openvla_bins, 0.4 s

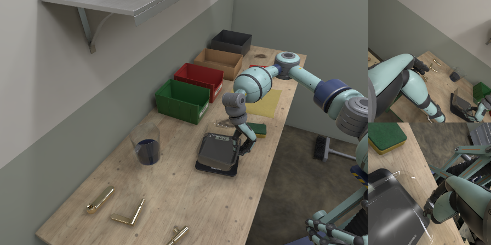R 210 109 983, -32 84 44, 95 30 11, 0, tips 17 40 123, 21 53 125, 6 50 125, -12 46 121. L 296 178 475, -15 -18 97, 95 -31 9, 96, tips 15 12 123, 21 -106 124, 4 -106 125, -13 -107 122. Camera 835, -3 -74 -67

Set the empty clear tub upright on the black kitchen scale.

129 132 132 129 128 128 1 128 128 128 128 128 128 128 128 128 128 128 128 128 128 128 128 128 128 255 128 128 128 128 128 128 128 128 128 128 128 128
